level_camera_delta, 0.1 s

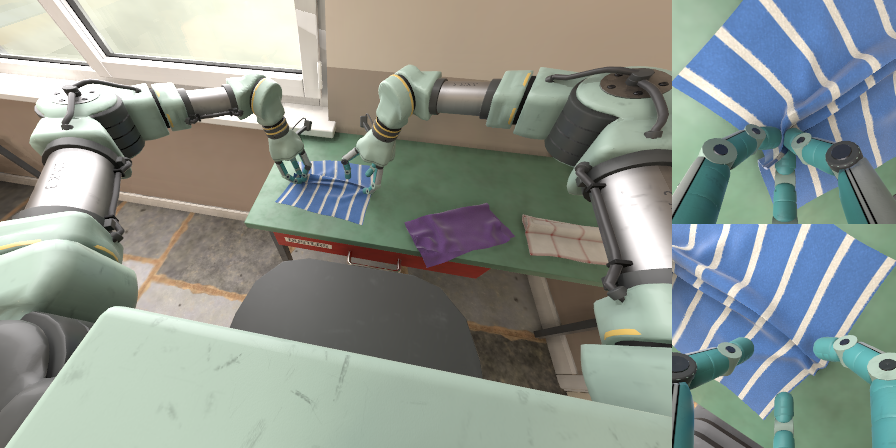R 71 447 448, -23 97 4, 95 24 -18, 57, tips 0 -37 147, 32 18 146, -31 18 146. L -106 480 488, 24 97 -5, 95 -25 -18, 2, tips 0 8 148, 10 -5 147, -8 -3 147. Base. Head 10 56. Camera 1243, 0 83 55, 100 0 0

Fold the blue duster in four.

R498515501500500500501t500499499i500500500m500501500 L500500500500500500542t500466475i463521466m537520464 B500500500
